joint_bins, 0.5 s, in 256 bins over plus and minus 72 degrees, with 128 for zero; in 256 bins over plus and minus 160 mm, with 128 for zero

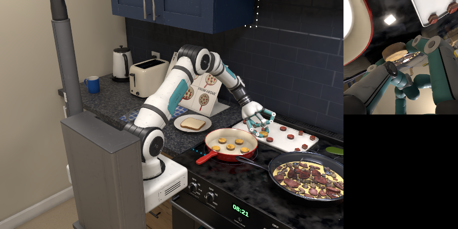R joints -8 50 76 -47 68 121, 706 -78 102, 2 -68 -73, 1 -73 68, 39, tips 0 28 100, 25 -8 147, 16 22 108, -16 22 108, -26 -8 147. Torso joints 751. Base. Camera -538 -758 872, 62 64 -44, 71 -70 -2

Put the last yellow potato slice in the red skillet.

119 117 149 141 140 156 63 128 128 128 128 128 128 128 128 128 128 128 128 128 128 128 128 128 128 128
